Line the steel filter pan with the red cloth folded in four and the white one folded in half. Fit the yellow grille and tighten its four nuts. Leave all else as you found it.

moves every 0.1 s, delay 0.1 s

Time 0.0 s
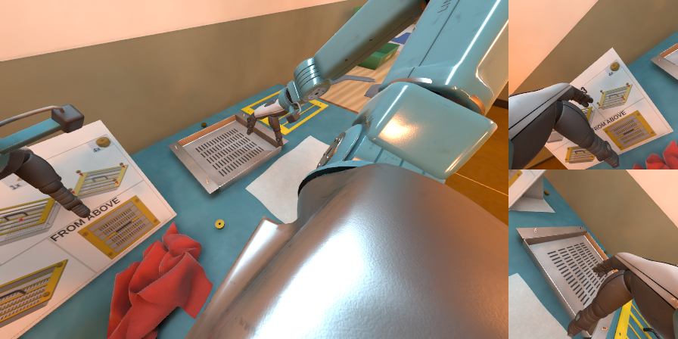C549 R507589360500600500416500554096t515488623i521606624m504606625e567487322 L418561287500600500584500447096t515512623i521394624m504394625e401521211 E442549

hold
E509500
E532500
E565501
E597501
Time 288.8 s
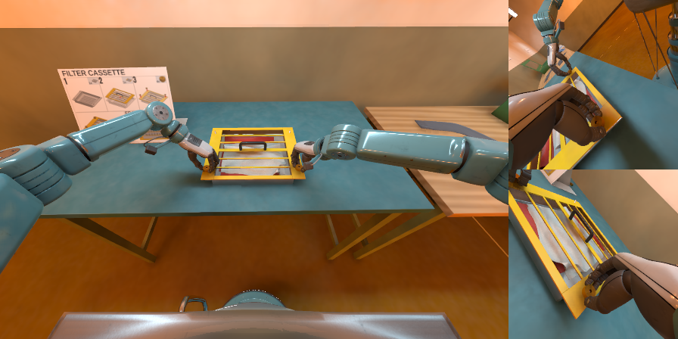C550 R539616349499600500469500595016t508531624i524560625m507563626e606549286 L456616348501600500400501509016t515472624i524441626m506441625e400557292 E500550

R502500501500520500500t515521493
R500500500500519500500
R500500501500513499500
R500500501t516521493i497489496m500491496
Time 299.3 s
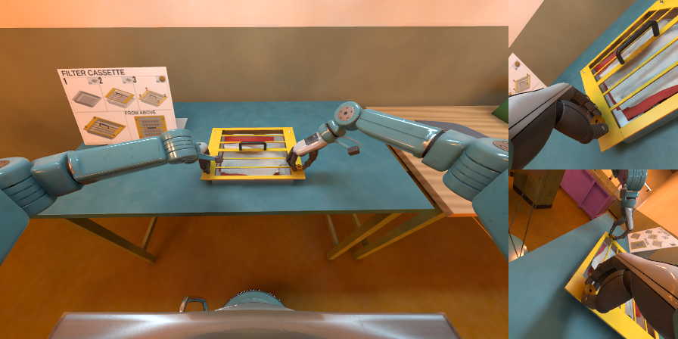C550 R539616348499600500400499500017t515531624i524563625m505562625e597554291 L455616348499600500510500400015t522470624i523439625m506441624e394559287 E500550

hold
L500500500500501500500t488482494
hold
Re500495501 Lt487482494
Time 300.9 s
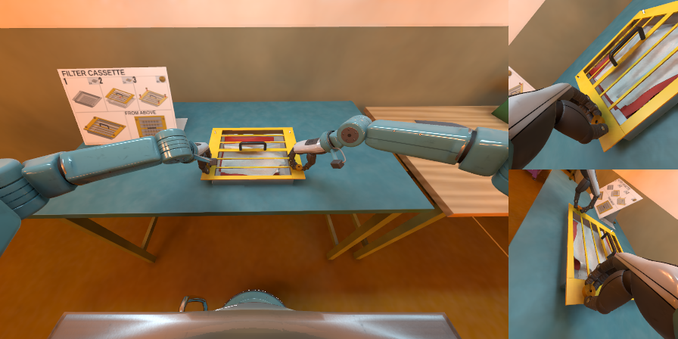C550 R539616349500600500420500560016t509531624i524561625m506563625e606545286 L455616349500600500500500400015t521471624i524440625m506441624e392559286 E500550

hold
hold
R501500502500508500500t511521493i497490496
R501500502500514500500
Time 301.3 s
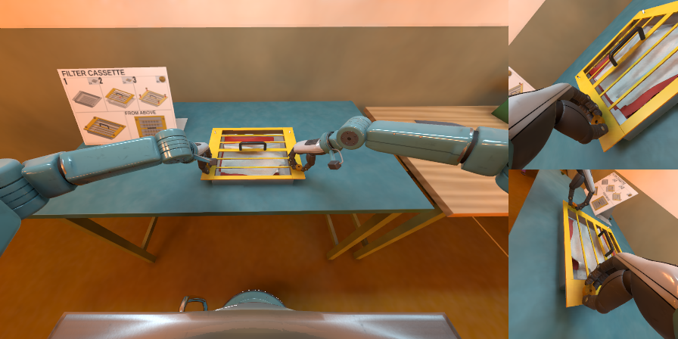C550 R539616348500600500423500563016t513531624i524561625m506563625e606545286 L455616349500600500500500400015t521471624i525440625m506441625e392559286 E500550

R501500502500517499500
R501500502500516499500
R502499503501511500500
hold
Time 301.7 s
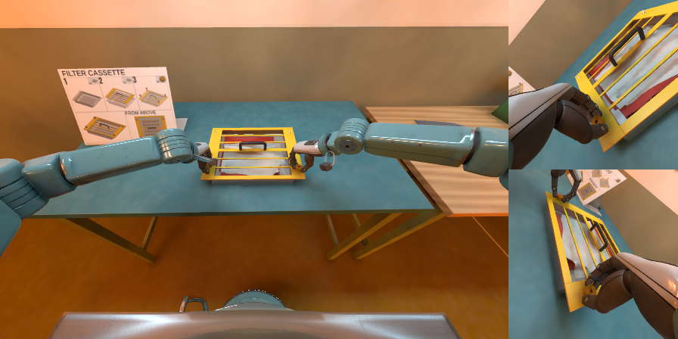C550 R539616348500600499437500578016t513531624i524560624m507564625e607544286 L455616349500600500500500400015t521470624i525440625m506441625e392559286 E500550

Rt511521493i497492497m499489496
hold
Rt509516495i498494498m499492497 Lt494487496i498508498m500505498
Rt503505499i500498499m500497499 Lt496495499i499503499m500502499
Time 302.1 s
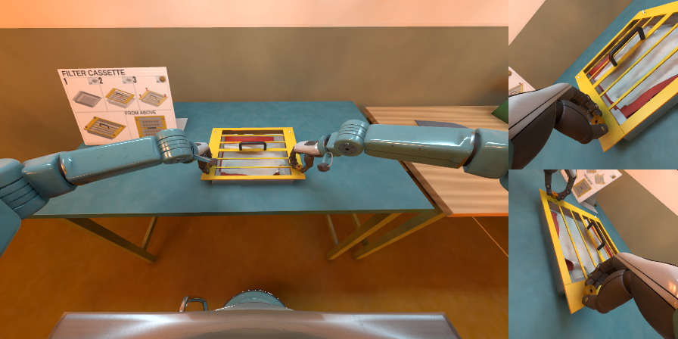C550 R539616348499600500440499580016t513531624i524560624m506564625e607544285 L455616349500600500500500400015t521471624i525440626m506441625e392559286 E500550

R502500503500502499500t500499500i501500500m501501500 Lt500501500i500499500m500499500
Rt500499500i500501500m501501500 Lt499501500m500498500
Rt501499500i499502500m500502500 Lt498502500i500498500m500498500
R502500502t501499500i499503500m500503500 Lt498502500i500498500m500497500
Rt501495500i500506500m500506500 Lt497506500i500493500m500493500
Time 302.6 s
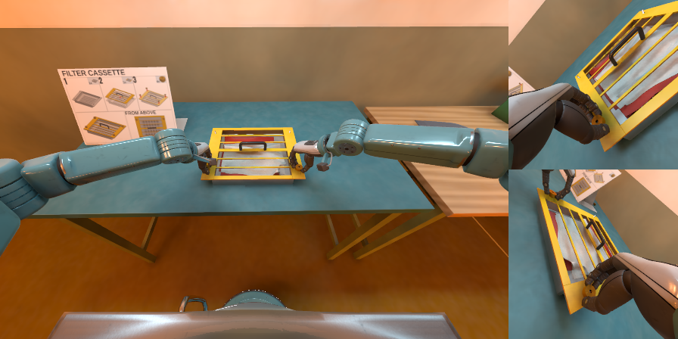C550 R539616349499600500441500581021t512528624i525562625m507565625e607544286 L455616349500600500499500400019t523473624i525438626m505439625e392559285 E500550

Rt502488500i500513500m500510500 Lt495512500i500488500m500487501
Ri500513501m500509500 Lt494513500i499487500m501487501
Lt496507500m501491500
Lt498501500
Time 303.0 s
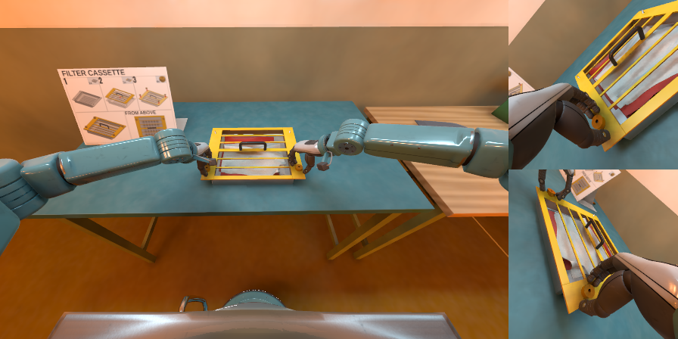C550 R539616349500600500441500581041t514519624i524574625m507575625e607544285 L455616349500600500499500400041t518483624i524426626m506427626e392559285 E500550

hold
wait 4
R500499500 L500499500
R500495500 L500495500
R500490500 L500490500
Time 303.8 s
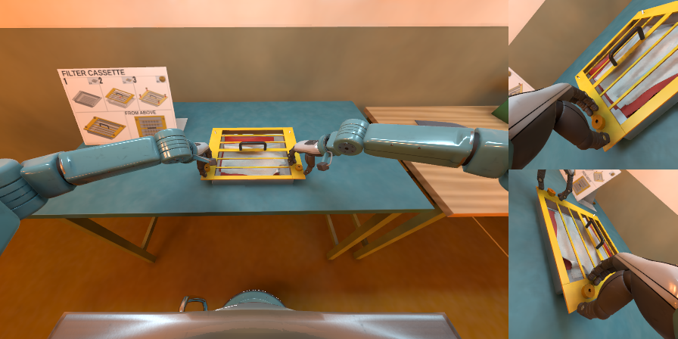C550 R539616349500600500441500581047t515516624i524577626m507577625e607544286 L455616348500600500499500400046t516484624i524422626m506423625e392559285 E500550

R499483499500499500500 L498481500
R498477497500498500500e502486499 L494473501500501500500
R494476493500497500500e503485498 L487467504500502500500
R490480489500495500500 L479464506500503500500
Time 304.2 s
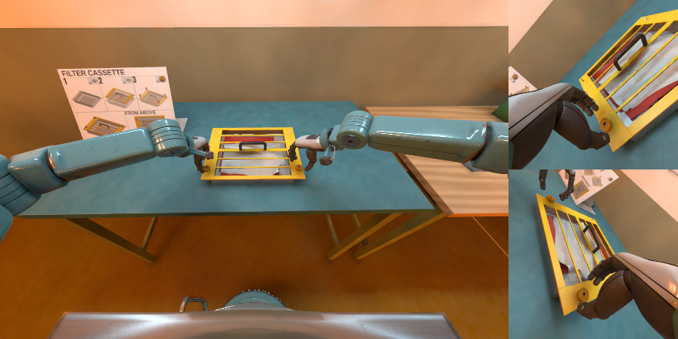C550 R539609348500600500440500580047t515516624i524577626m507577625e608541285 L454608349500600500498500400046t516484624i524422626m506423625e390555285 E500550

R486486484500493500500 L471464508500504500500
R484491481500491500500 L465464510500505500500e481478486
R482494480500490500500 L462465510499505500500
R482494480499491500500 L461465511500505500500
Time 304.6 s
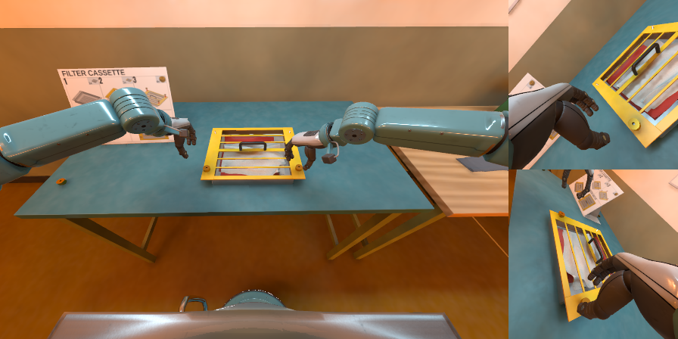C550 R533602342500600500432500574047t515516624i524578626m507577625e609538284 L442593352500600500493500400046t516484624i524422626m506423625e383547281 E500550

R482495479499491500500 L461465511500505500500
R482495479500490500500 L461465511500505500500
R482495479500490500500e496495503 L462466511500505500500
R482495480500491500500e495494504 L462466511500505500500
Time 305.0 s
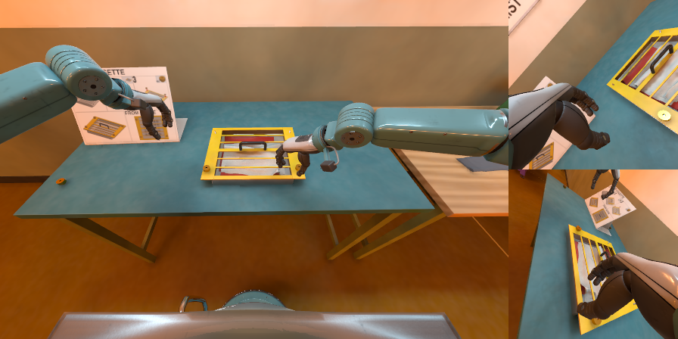C550 R526600333500600500423500563047t515516624i524578626m507577625e608537285 L425577357500600500485500401046t516484624i524422626m506423625e378540275 E500550

R482495480500491500500 L461465510500505500500
R482495480499490500500 L461466510500505501500
R482494480499490500500 L461466511500505501500
R483495480500491500500 L462467511500505500500
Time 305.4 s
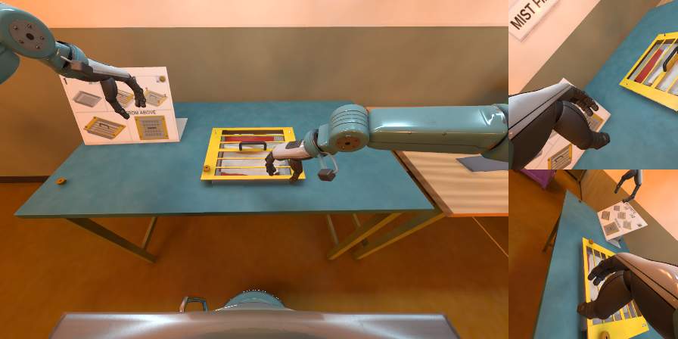C550 R518598325500600500414500552047t515516624i524578626m507577625e605535287 L409563361500600500478500402046t516484624i524422626m506423625e377536274 E500550

R484496481500492501500 L466469510500504500500
R486496484500493501500 L471474508500503501500
R490497489500495500500 L479481506500502501500
R494498493500497500500 L487488504500502501500
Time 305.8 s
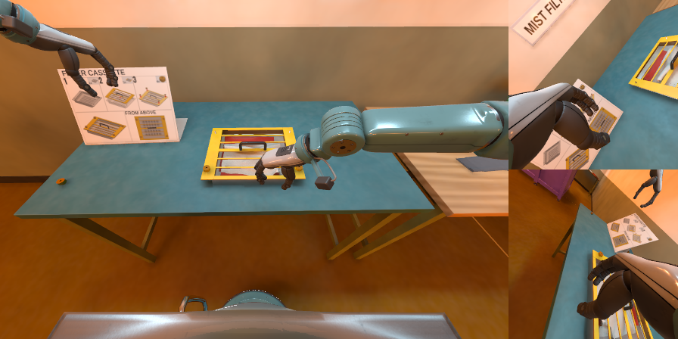C550 R511596317500600500409500541047t515516624i524578626m507577625e602534289 L394550365501600500472500404046t516484624i524422626m506423625e381530278 E500550

L494495502
R499500499
hold
hold
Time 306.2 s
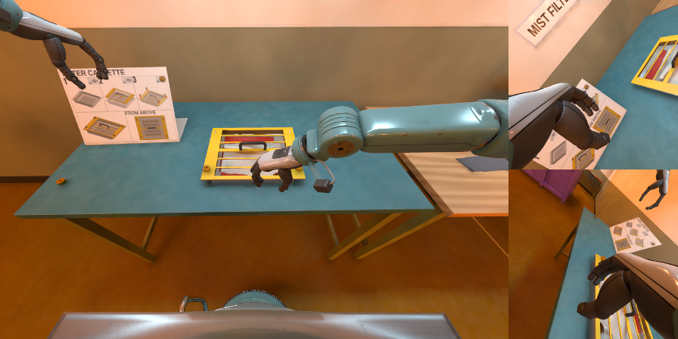C550 R509595315500600500408500538047t515516624i524578626m507577625e601534290 L391546366500600500470500405046t516484624i524422626m506423625e383528280 E500550

L499500500
B499503499
B498507497
B496513494
B494518491
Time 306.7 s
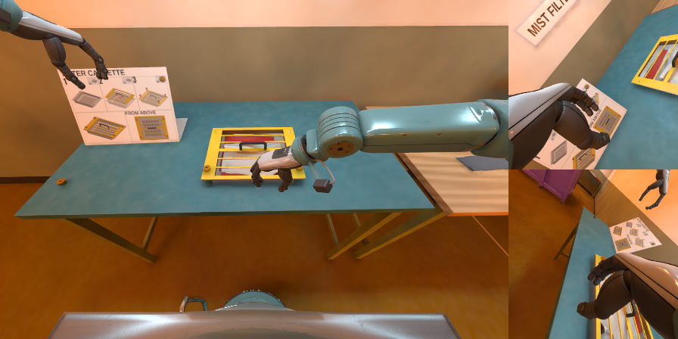C550 R509595315499600500408499538047t515516624i524578626m507577625e601534290 L390546366500600500470500405046t516484624i524422626m506423625e382528280 E500550

B493523488
B492528486
B490533484
B489537482
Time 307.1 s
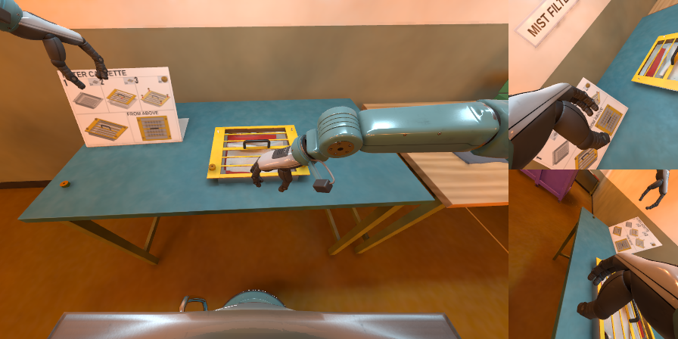C550 R509595315499600500408499538047t515516624i524578626m507577625e601534290 L390546366500600500470500405046t516484624i524422626m506423625e382528280 E500550

B487541480
B486545478
B485549476
B485553474
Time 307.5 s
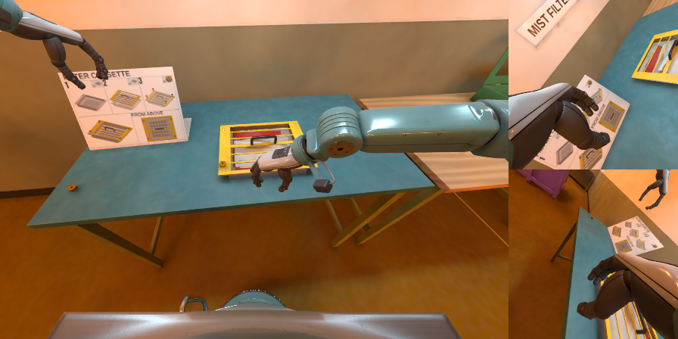C550 R509595315499600500408499538047t515516624i524578626m507577625e601534290 L390546366500600500470500405046t516484624i524422626m506423625e382528280 E500550

B484557473
B483559472
B482561470
B481564469
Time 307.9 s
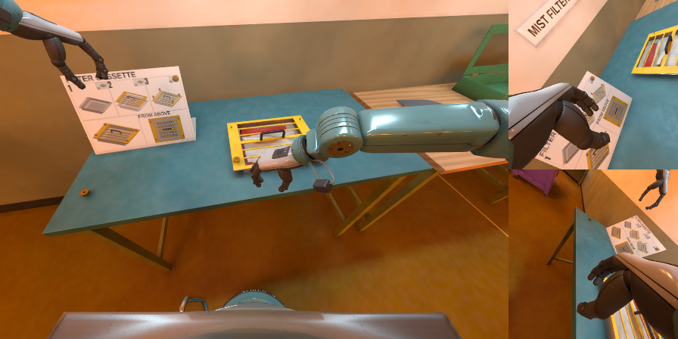C550 R509595315499600500408499538047t515516624i524578626m507577625e601534290 L390546366500600500470500405046t516484624i524422626m506423625e383528280 E500550

B481566468
B481567467
B481568467
B480569466
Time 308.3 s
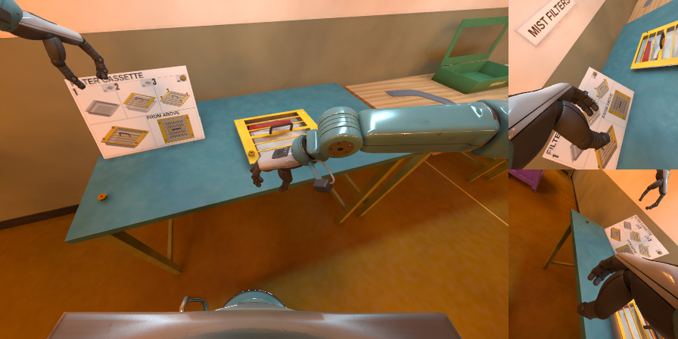C550 R509595315500600500408499538047t515516624i524578626m507577625e602534290 L390546366500600500470500405046t516484624i524422626m506423625e383528280 E500550

B480570466
B480569466
B480569467
B481568467
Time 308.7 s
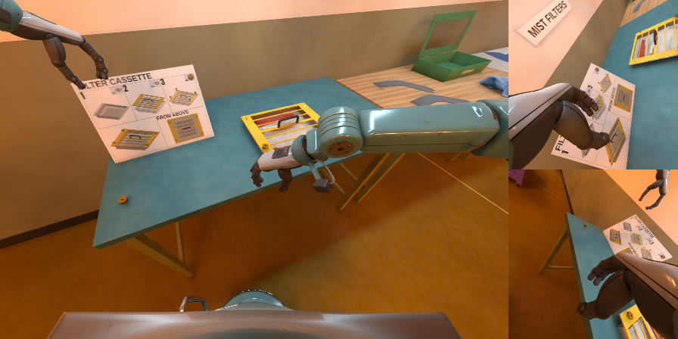C550 R509595315500600500408499538047t515516624i524578626m507577625e602534290 L390546366500600500470500405046t516484624i524422626m506423625e383528280 E500550

B481566468
B481565469
B482563469
B483560470
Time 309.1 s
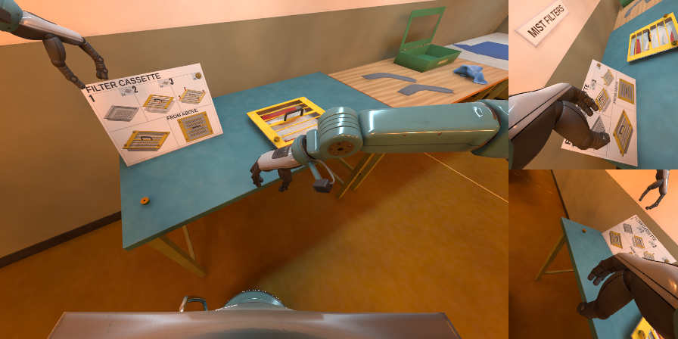C550 R509595315500600500408499538047t515516624i524578626m507577625e601534290 L390546366500600500470500405046t516484624i524422626m506423625e383528280 E500550

B483557472
B484555474
B485551475
B486547477
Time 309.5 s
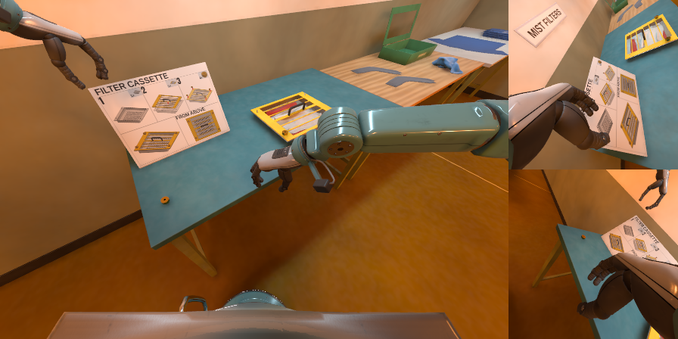C550 R509595315500600500408499538047t515516624i524578626m507577625e601534290 L390546366500600500470500405046t516484624i524422626m506423625e383528280 E500550

B487544479
B488540481
B489535483
B491530485
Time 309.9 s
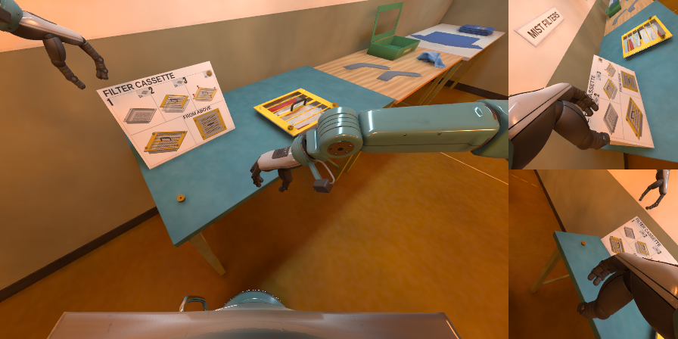C550 R509595315500600500408500538047t515516624i524578626m507577625e600534289 L390546366500600500470500405046t516484624i524422626m506423625e381528280 E500550

B492525487
B493520490
B495515493
B497510495
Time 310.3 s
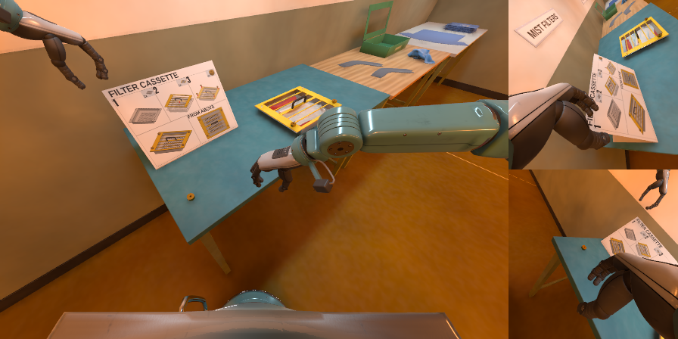C550 R509595315500600500408500538047t515516624i524578626m507577625e602534290 L390547366500600500470500405046t516484624i524422626m506423625e383528280 E500550

B499505497
B500503498
B500507495
B499514488
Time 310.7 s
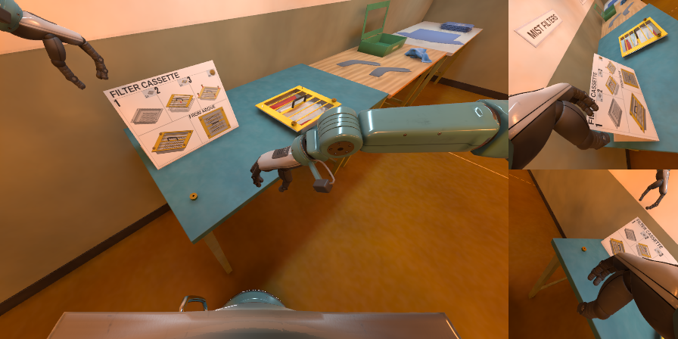C550 R509595315500600500408500538047t515516624i524578626m507577625e601534290 L390546366500600500470500405046t516484624i524422626m506423625e383528280 E500550

B499522481
B500529476
B500535471
B500541466
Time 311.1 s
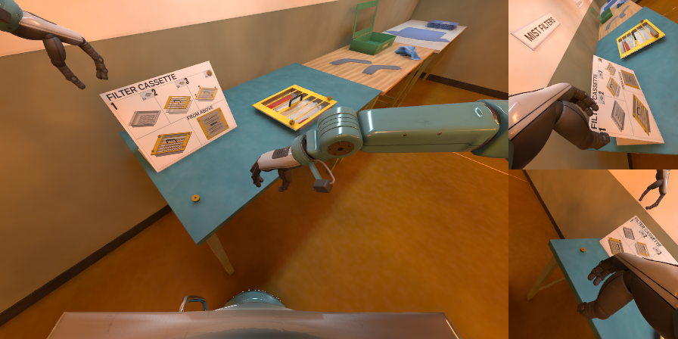C550 R509595315499600500408499538047t515516624i524578626m507577625e601534290 L390546366500600500470500405046t516484624i524422626m506423625e382528280 E500550

B500546461
B500551456
B501556452
B501560449
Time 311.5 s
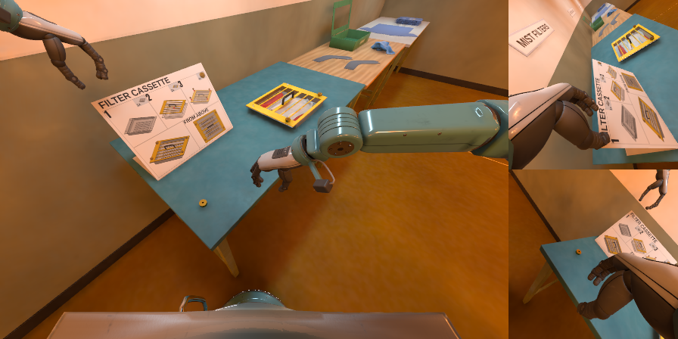C550 R509595315499600500408499538047t515516624i524578626m507577625e601534290 L390546366500600500470500405046t516484624i524422626m506423625e382528280 E500550

B501563446
B501566444
B502568442
B502570441
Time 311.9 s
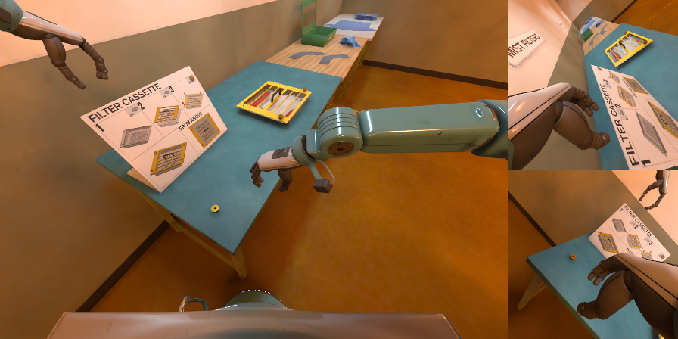C550 R509595315499600500408499538047t515516624i524578626m507577625e601534290 L390546366500600500470500405046t516484624i524422626m506423625e383528280 E500550

B502570440
B501570440
B501569441
B501568443
